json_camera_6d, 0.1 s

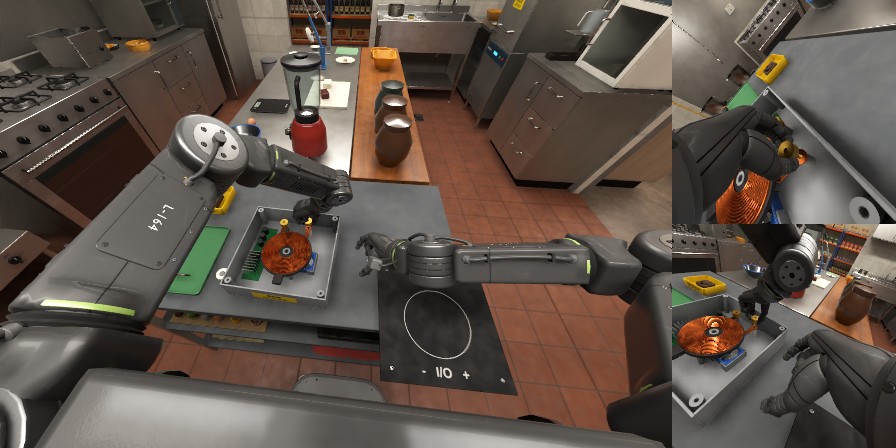R 59 84 539, -43 57 69, -6 -79 61, 40, tips 12 3 105, 13 75 105, 5 36 62, -8 34 56, -17 33 50. L -88 -9 706, -1 62 78, 96 22 -17, 17, tips 13 -24 104, 20 -54 105, 5 -54 105, -8 -34 48, -18 -34 43. Base. Head 6 52. Camera 628, 0 -62 -78
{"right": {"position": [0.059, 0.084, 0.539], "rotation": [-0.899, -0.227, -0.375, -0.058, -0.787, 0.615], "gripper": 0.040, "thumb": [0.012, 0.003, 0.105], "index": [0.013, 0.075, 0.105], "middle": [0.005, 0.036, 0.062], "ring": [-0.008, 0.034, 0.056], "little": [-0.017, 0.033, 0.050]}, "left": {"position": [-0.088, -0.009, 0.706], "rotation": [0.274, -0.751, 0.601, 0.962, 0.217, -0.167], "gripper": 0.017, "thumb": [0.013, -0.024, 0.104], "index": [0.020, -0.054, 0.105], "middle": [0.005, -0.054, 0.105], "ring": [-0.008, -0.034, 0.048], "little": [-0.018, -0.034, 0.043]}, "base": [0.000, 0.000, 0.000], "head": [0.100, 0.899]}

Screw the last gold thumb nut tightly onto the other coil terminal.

{"right": {"position": [0.060, 0.084, 0.539], "rotation": [-0.899, -0.226, -0.374, -0.058, -0.787, 0.615], "gripper": 0.040, "thumb": [0.012, 0.004, 0.104], "index": [0.013, 0.075, 0.105], "middle": [0.006, 0.036, 0.062], "ring": [-0.008, 0.034, 0.055], "little": [-0.017, 0.033, 0.050]}, "left": {"position": [-0.088, -0.006, 0.708], "rotation": [0.277, -0.751, 0.600, 0.961, 0.220, -0.169], "gripper": 0.003, "thumb": [0.014, -0.044, 0.098], "index": [0.018, -0.044, 0.102], "middle": [0.005, -0.045, 0.101], "ring": [-0.008, -0.035, 0.047], "little": [-0.018, -0.034, 0.044]}, "base": [0.000, 0.000, 0.000], "head": [0.100, 0.899]}
